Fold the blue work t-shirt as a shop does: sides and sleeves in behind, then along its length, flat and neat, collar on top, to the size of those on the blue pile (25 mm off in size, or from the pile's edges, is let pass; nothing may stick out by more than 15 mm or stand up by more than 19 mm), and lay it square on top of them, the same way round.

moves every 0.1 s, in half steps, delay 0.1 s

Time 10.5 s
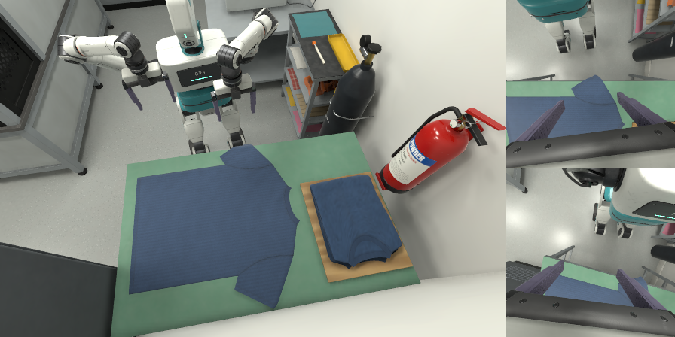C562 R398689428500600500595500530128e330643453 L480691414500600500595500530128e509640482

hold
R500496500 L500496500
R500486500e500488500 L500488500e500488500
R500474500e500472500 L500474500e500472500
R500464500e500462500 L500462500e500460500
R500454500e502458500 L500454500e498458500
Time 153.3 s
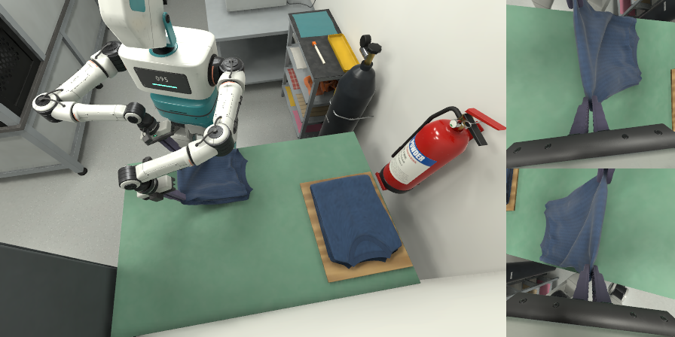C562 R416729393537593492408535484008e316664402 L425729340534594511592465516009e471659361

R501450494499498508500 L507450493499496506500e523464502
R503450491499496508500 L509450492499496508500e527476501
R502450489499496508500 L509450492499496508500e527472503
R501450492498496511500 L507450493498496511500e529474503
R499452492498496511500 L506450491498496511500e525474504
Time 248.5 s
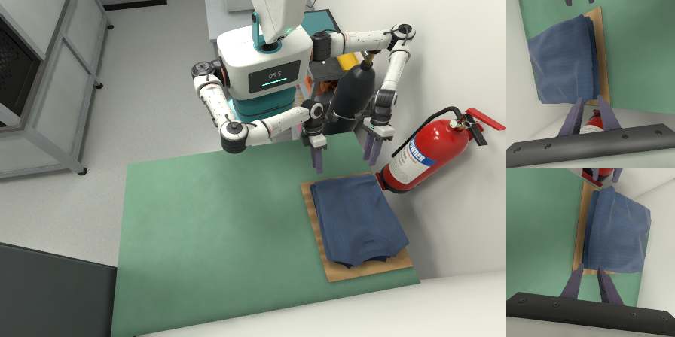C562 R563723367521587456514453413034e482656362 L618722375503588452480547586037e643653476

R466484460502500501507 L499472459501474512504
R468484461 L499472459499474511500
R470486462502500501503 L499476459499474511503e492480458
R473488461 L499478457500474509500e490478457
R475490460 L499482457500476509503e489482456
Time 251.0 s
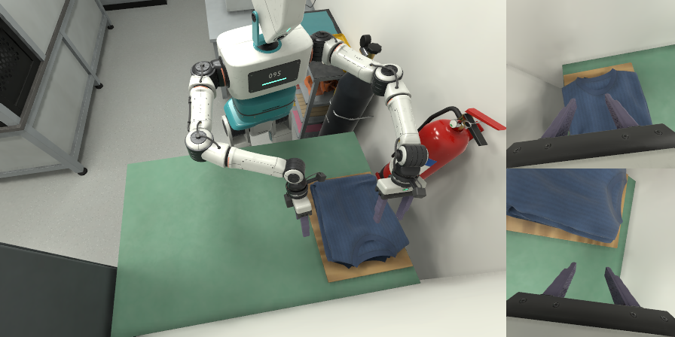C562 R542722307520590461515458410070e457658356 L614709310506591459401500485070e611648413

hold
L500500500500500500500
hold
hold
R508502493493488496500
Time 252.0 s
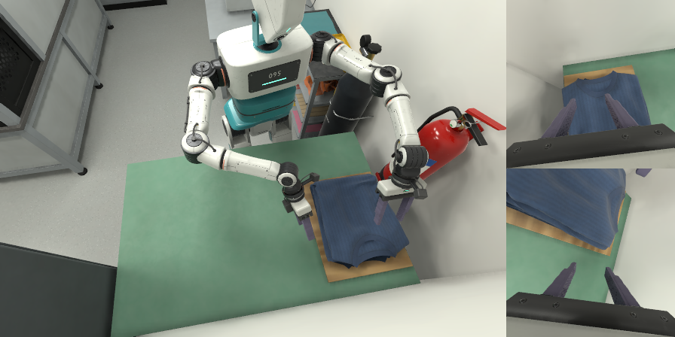C562 R546723304534583456527447420070e452661356 L614709310507591458401500484070e610649413

R521508486484474492500e479510503
R519508485482474491500
R518506487485474490500
R516508486485474490500
R519508485485472490500
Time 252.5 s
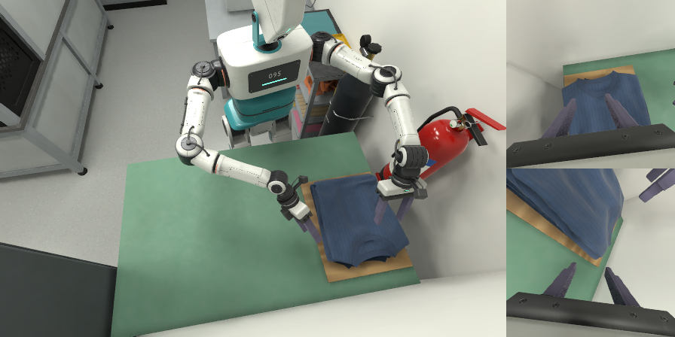C562 R551725300552573455540433438070e447665356 L614709310507591458401500484070e610649413

R520508488484472492500
R518508487482474491500
R516508486485474490500
R516508486485472490500
R519506485482472491500
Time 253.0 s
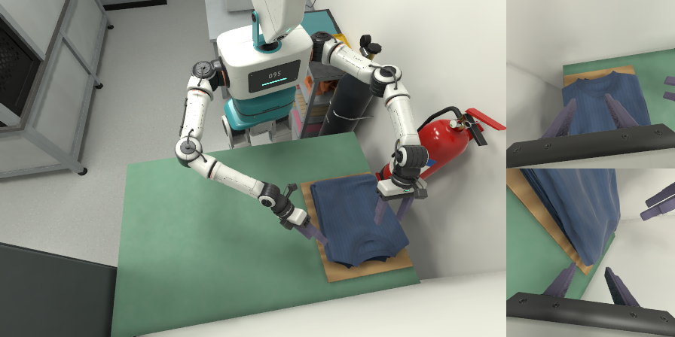C562 R556727296569561460547421460070e445671357 L614709310507591458401500484070e610649413

R519506485482474491500
R518504487484476492500
R511504492489484495500
hold
R502500501
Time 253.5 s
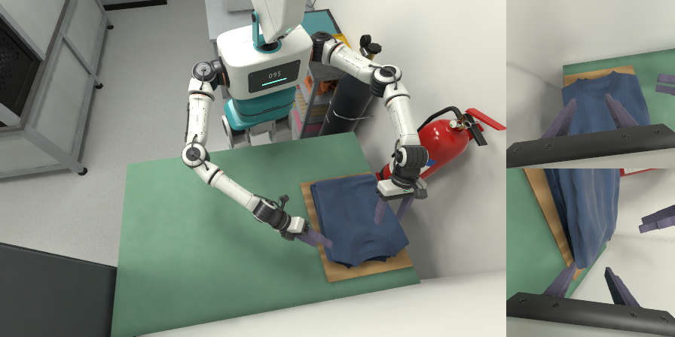C562 R561729293581551469547414481070e448682359 L614709309507591458401500484070e610649413

hold
hold
hold
R508506502
R517512502
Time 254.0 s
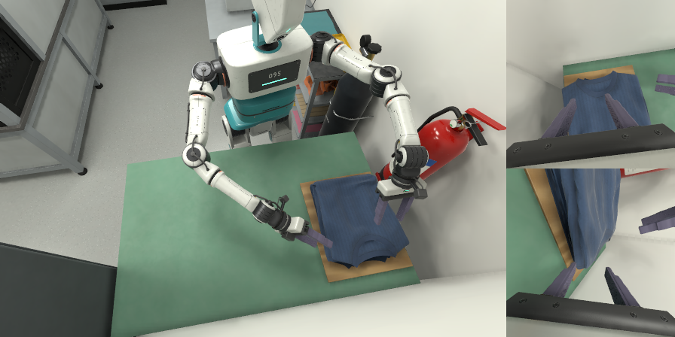C562 R561729293581550469547413482070e448682359 L614709310507591458401500484070e610649413

R521514504
R519512503
R517510502
R518506500
R517504502
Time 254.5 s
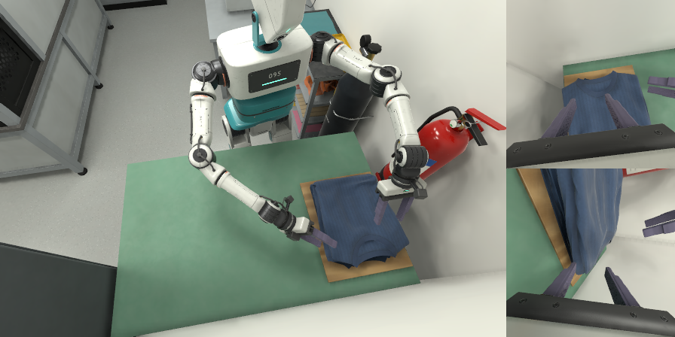C562 R566732293581550469547413482070e453684360 L614709310507591458401500484070e610649413

R517502502
R515500501
R515500501
R515502501
R515500501
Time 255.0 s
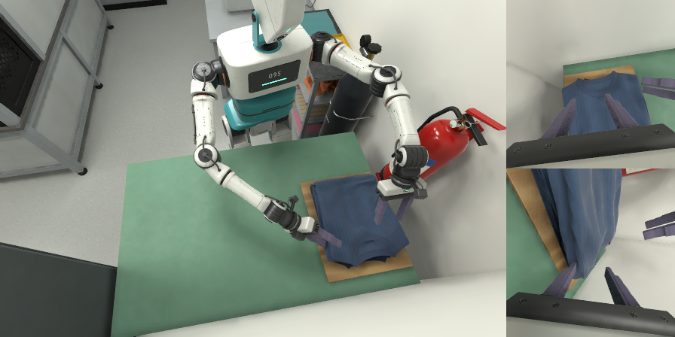C562 R570732294581550469547414482070e457684360 L614709310507591458401500484070e610649413

R515500501
R515500501
R515500501
R513498500
R513498500
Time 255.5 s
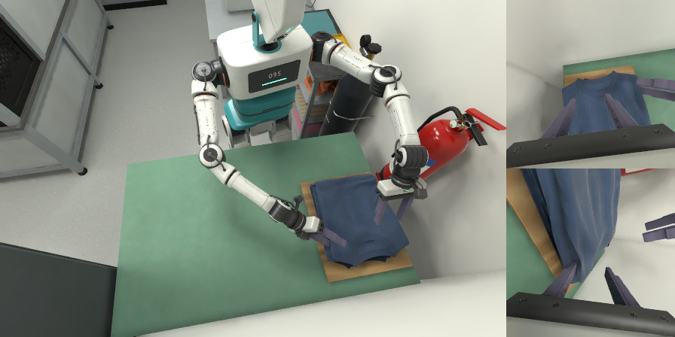C562 R575733294581550469547414482070e461684360 L614709310507591458401500484070e610649413

R515500501
R515500501
R515498501
R514498503
R513500502
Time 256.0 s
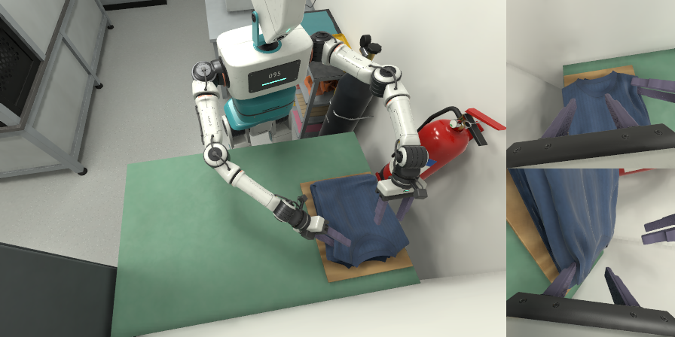C562 R579732295581550469547414482070e466684361 L614709310507591458401500484070e610649413

R507500499
hold
hold
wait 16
R506500501
R513500502
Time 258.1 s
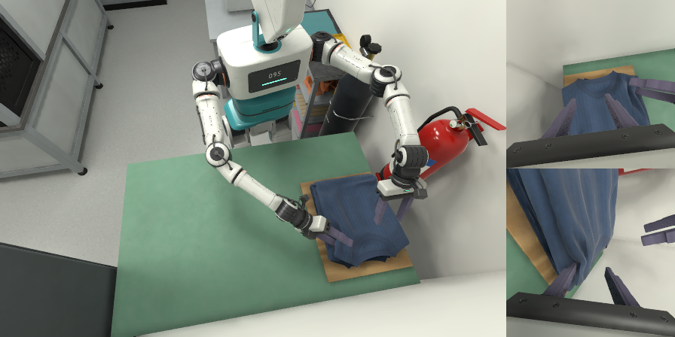C562 R580732295581550469547414482070e467684361 L614709310507591458401500484070e610649413

R513498502
R506498501
R502496501
R500490500
R496488498
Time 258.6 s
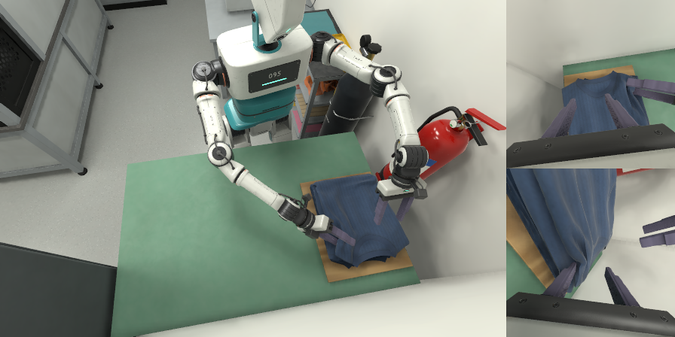C562 R582731295581550469547414482070e469683361 L614709310507591458401500484070e610649413

R494488499
R489488499
R484488496500502500500
R476490494
R470492494500504500500
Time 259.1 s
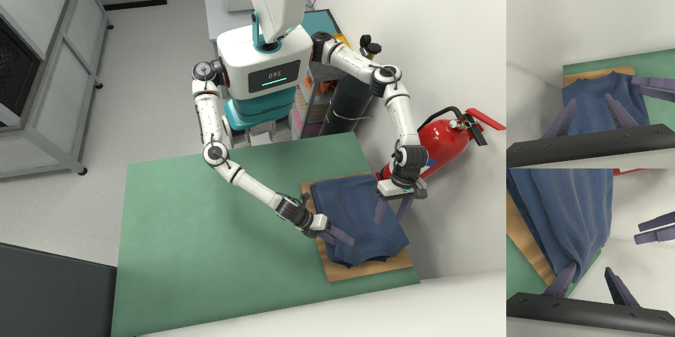C562 R579728295580550468547413482070e466681360 L614709310507591458401500484070e610649413

R470496494
R472496493500502500500
R473500491500504500500
R477500488500506500500e482486495
R480502486500508500500
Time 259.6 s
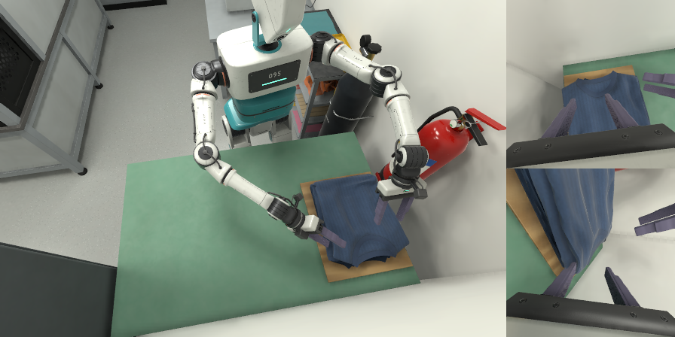C562 R571727292579550465546414480070e458679359 L614709310507591458401500484070e610649413

R484502483500508500500
R483506480500506500500
R483506476500506500500
R486510475500506500500
R489510477500506500500
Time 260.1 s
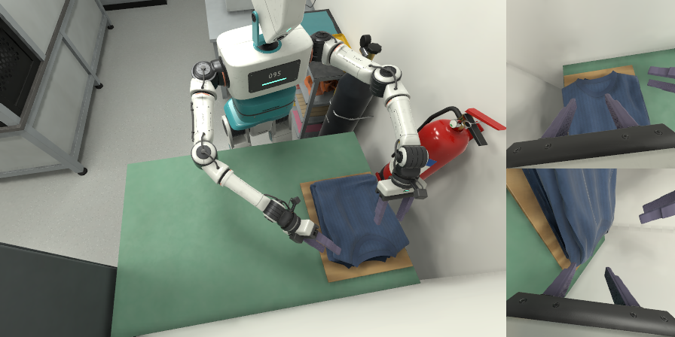C562 R566728287577550460545413477070e456678358 L614709310507591458401500484070e610649413

R492508485500504500500
hold
hold
hold
R508508502499500497500
R513516502498500495500
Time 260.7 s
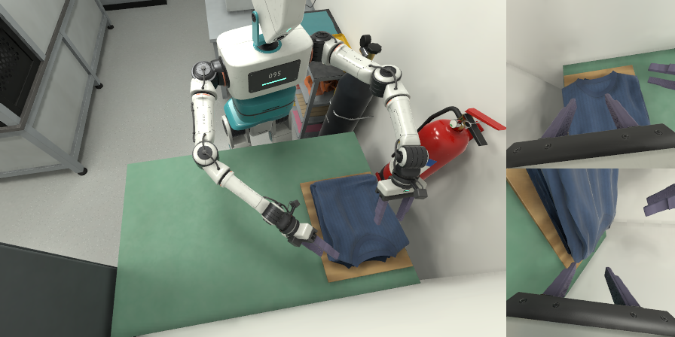C562 R565729284576550458544413476070e457679358 L614709310507591458401500484070e610649413

R515518501496500494500
R515514501496500494500
R513506500497502496500
R513500502
R514500503498500499500
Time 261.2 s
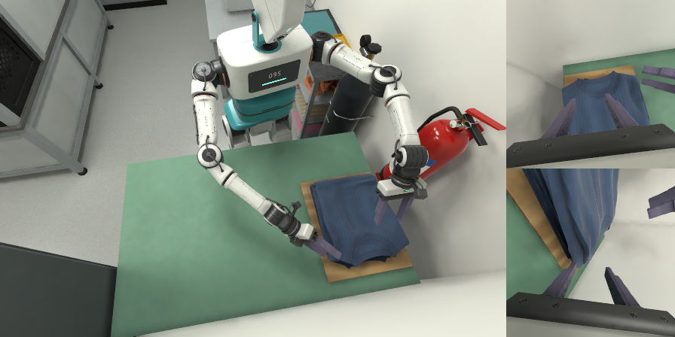C562 R569733284578545457540411478070e460684360 L614709310507591458401500484070e610649413

R515500501
R515500501
R514500503
R513500502499500497500
R513500500
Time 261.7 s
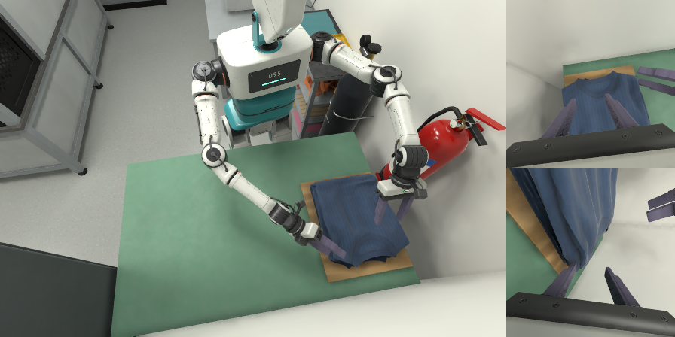C562 R573733285578545457539411479070e464684361 L614709310507591458401500484070e610649413

R514500503
R516500504
R515500501500502500500
R516500504
R516500504500502500500
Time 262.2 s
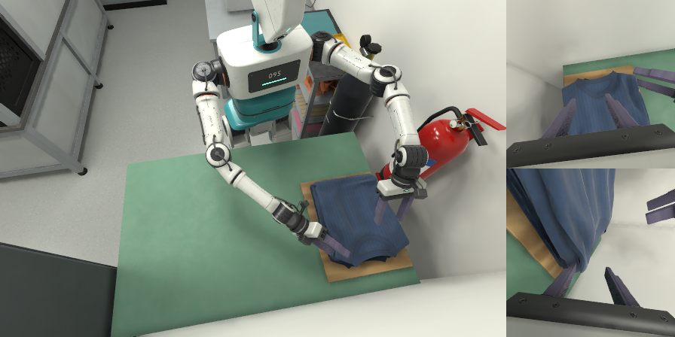C562 R576732285579544456538410479069e467685362 L614709310507591458401500484070e610649413

R516502504
R514500503498502499500
R514500503499502497500
R514500503
R515500501
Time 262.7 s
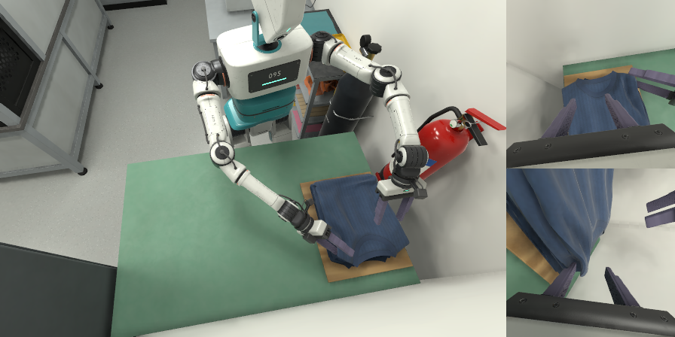C562 R580732286578543455537410479069e471684362 L614709310507591458401500484070e610649413

R515500501500502500500
R513500502
R508500502
hold
hold
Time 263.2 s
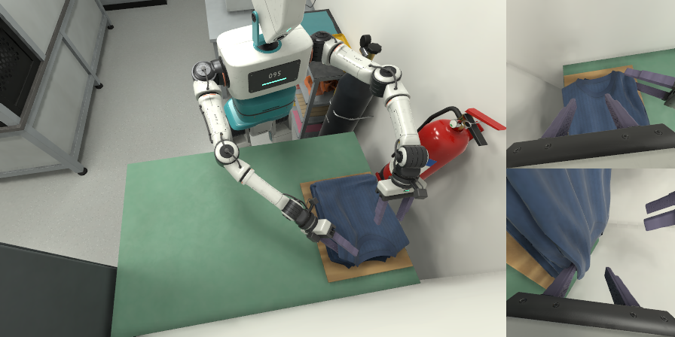C562 R584732287578543454537410478069e474683363 L614709310507591458401500484070e610649413

hold
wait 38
R496500500
R491498500
R489498499
R488496501
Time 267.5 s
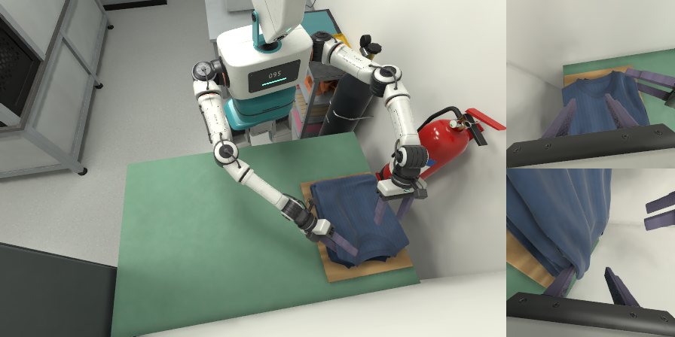C562 R583732287578543454537410478069e473683362 L614709310507591458401500484070e610649413

R488496501
R488494501
R487496500
R484496501500498500500
R485498503
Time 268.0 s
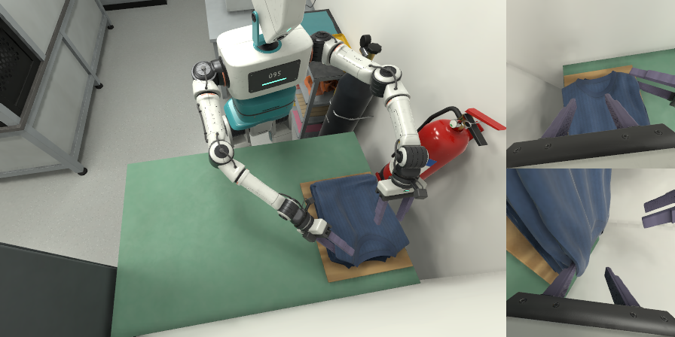C562 R579731287578543454537410478070e469680360 L614709310507591458401500484070e610649413

R484498501500498500500
R486496502
R481498502501498503500
R482496504501496503500
R480496503
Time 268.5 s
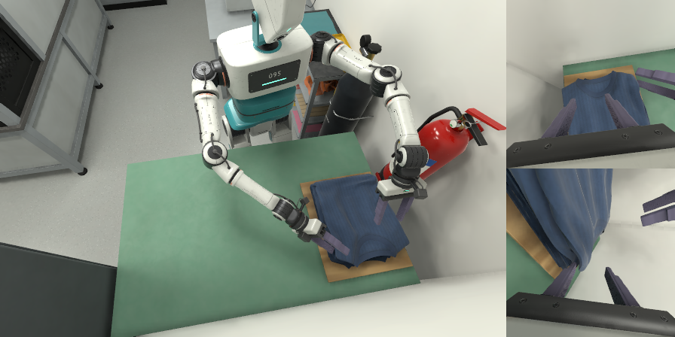C562 R575730287578543455538410479070e464680359 L614709310507591458401500484070e610649413

R478498507502496501500
R473496509501492503500
R470496514501492503500
R469496518501492503500
R468496519503492504500
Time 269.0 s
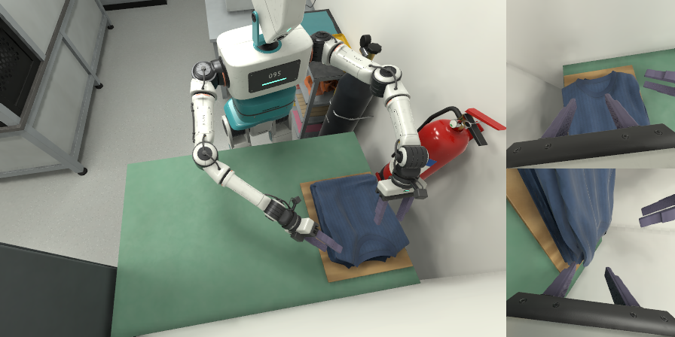C562 R568729289580545460541411480070e455680359 L614709310507591458401500484070e610649413

R467496521504492502500
R479498514
R493500505500498500500
hold
hold
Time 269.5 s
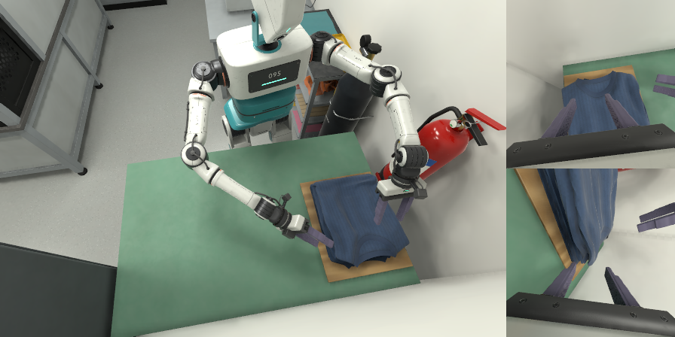C562 R562729293581547464543412481070e447680359 L614709310507591458401500484070e610649413

R505480498499502497508 L512496506501500498500
R511462497498502495515 L524492510
R514454494496502494500 L529490513501498498500
R516460495496502494523 L529492513499498497500
R519464494496502494500 L526494511
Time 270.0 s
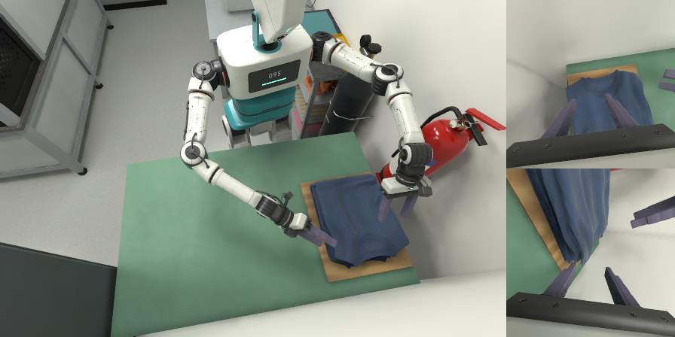C562 R564722292582544463540410482072e447677358 L618708311508591459401501484070e612648414

R521468495496502494507e514478494 L526492511501500498500
R523472494496502494500e515482497 L521492511502500496500
R525480495498502495505 L520494510
R530486493498504495500 L518496509501500498500
R538488492496506494505 L515496505501500498500
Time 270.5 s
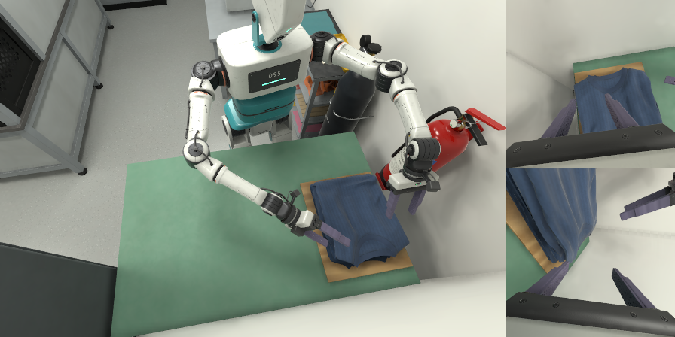C562 R570714291583538460534408484105e451673357 L625706314510591459401504483070e615647417

R547492492496506494500 L510498503502498496500
R552492491496506494505e554512505 L505498503
R557494489496506494500e556526513 L502500501
R557496489498506495505
R554496491496506495500
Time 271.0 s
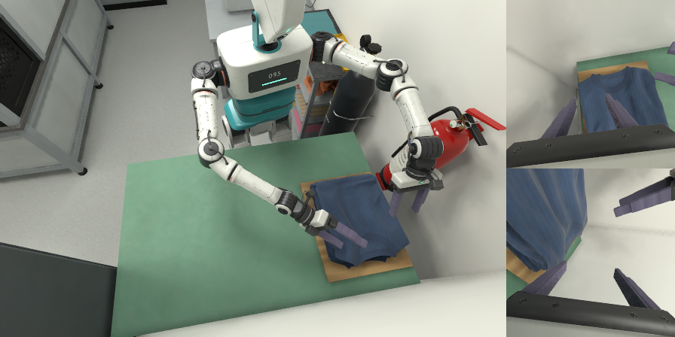C562 R583712289583532455528405485115e464674358 L627705315512591460402506483070e616646418

R545496491496506495505
R533498492496506494500
R523498494496506494500e528526516
R511502497e515518510
R503504499e505506503
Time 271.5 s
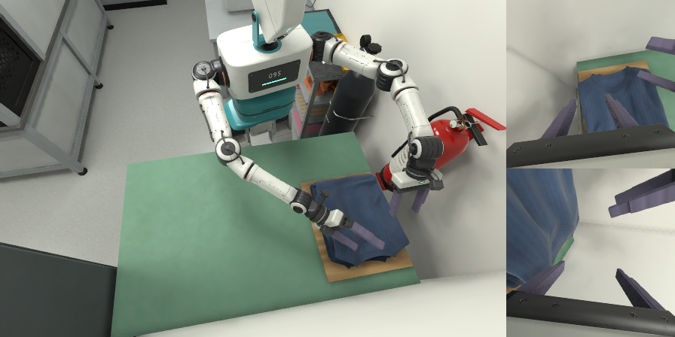C562 R594711287582526450523404487125e477679362 L627705315512591460402506483070e616646418

R498508499
R500512500
R501516498
R500518500
R500520500
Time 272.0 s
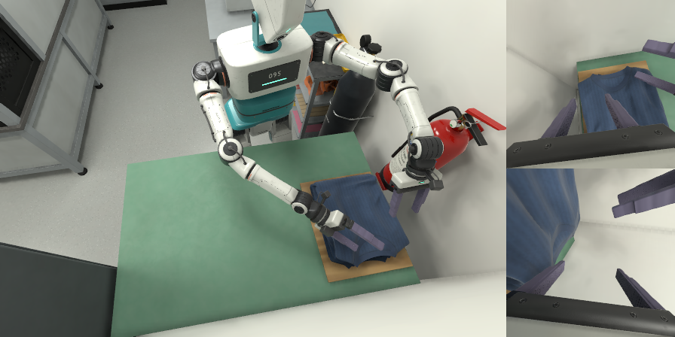C562 R594713287582526449522403487125e478680363 L627705315512591460402506483070e616646418

R500526500
R500526500
R500524500
R500518500
hold
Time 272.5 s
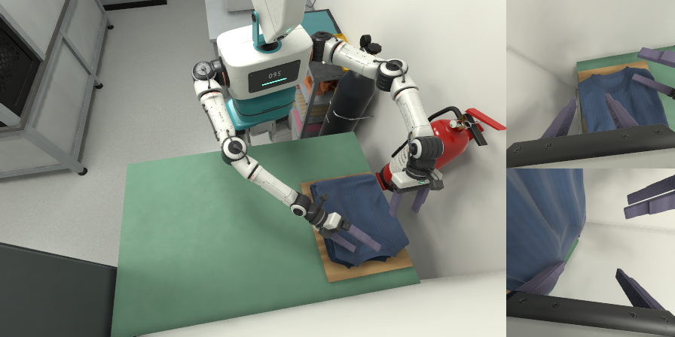C562 R594720287582526449522403487125e481680364 L627705315512591460402506483070e616646418

hold
hold
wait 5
R498502499
R498506499
R500506500
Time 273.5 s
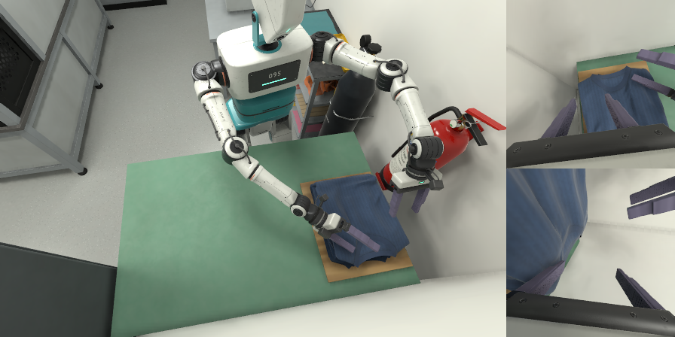C562 R594721287582526449522403487124e481680364 L627705315512591460402506483070e616646418

R502506501
R500508500
R500506500
R500504500
hold
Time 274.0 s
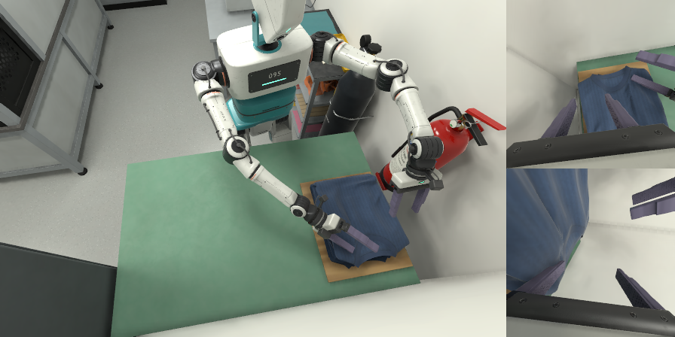C562 R594722287582526449522403487124e482680365 L627705315512591460402506483070e616646418

hold
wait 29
R501486498
R500470500
R500462500
R500466500
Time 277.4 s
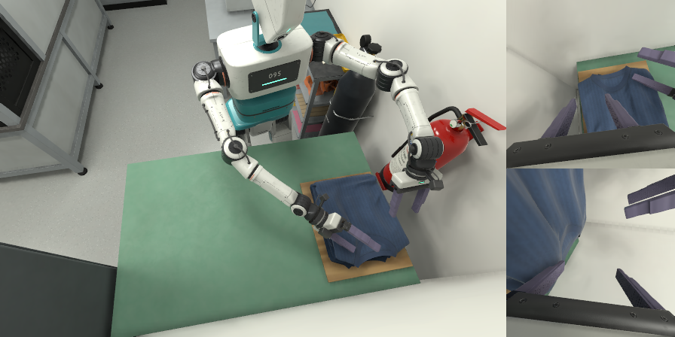C562 R594718287582526449522403486125e481680364 L627705315512591460402506483070e616646418

R500470500
R500476500
R498482504500498500500
R493486505502496501500
R485492508503494504500
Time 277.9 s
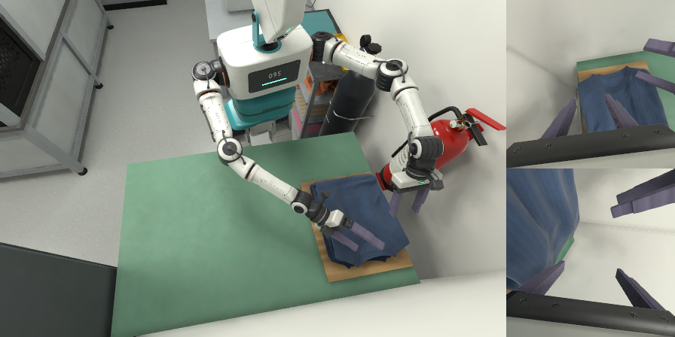C562 R594712288582526450523404487125e477679363 L627705315512591460402506483070e616646418

R480494512501494503500e465494489
R473494518501494503500
R469494522502494501500
R465492525502494501500
R461496527501494503500
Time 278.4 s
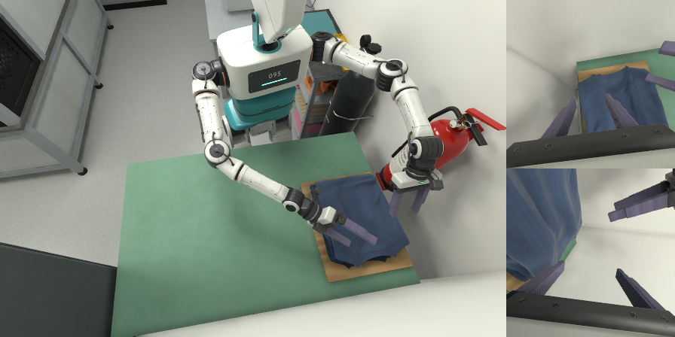C562 R587710292584529455525404486125e467678359 L627705315512591460402506483070e616646418

R458498530501494503500
R458498530502494501500
R473498518502496501500
R492500507
hold
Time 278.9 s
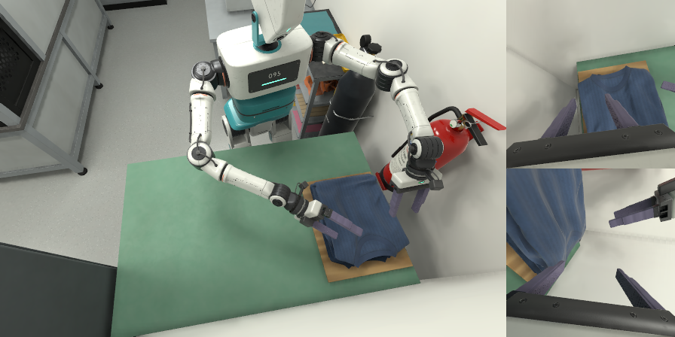C562 R577709298586531458528405487125e453680358 L627705315512591460402506483070e616646418

hold
hold
hold
L519508494495500493491
L539516489490498488481
L548520486488498487500
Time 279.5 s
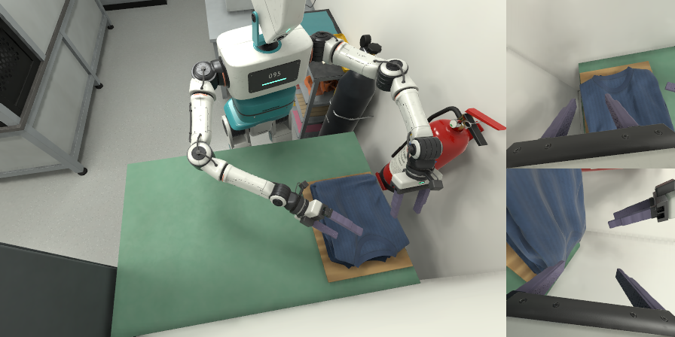C562 R578709298586531459528405487125e453679358 L630706314515589458402509482070e616647418

L545522487489498486471e510506507
L540524487489498486500e508506506
L538524488488498485478
L535526489487498486500
L532528490488498487490
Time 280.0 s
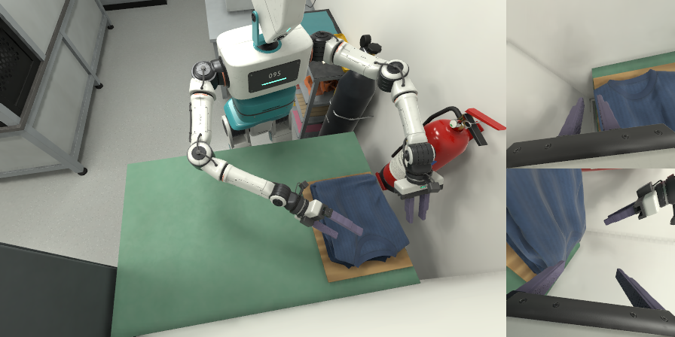C562 R578709298586531459528405487125e453679358 L641713311528581449404519479032e619649420

L528530489489498486500
L523530489489498486491
L518530491488498487500
L515532492488498487497
L511532492493498492500
